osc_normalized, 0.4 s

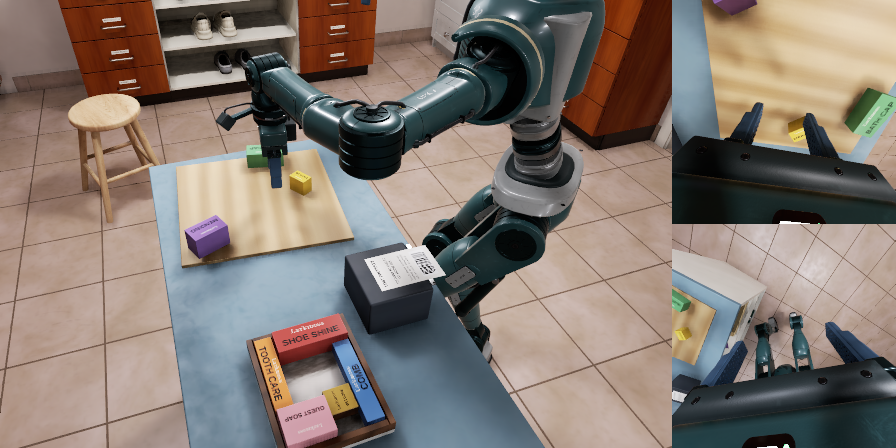R 404 -102 1165, 0 0 -100, 0 -100 0, 110. L 386 389 953, 0 0 -100, 63 -78 0, 57. Base. Camera -123 1100 1560, 35 -67 -65, -88 -47 1

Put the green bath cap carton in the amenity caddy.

[0.000, 0.000, 0.000, 0.000, 0.000, 0.000, -1.00, 0.382, -0.435, -0.026, 0.001, -0.005, -0.068, -0.03, 0.000, 0.000, 0.000]
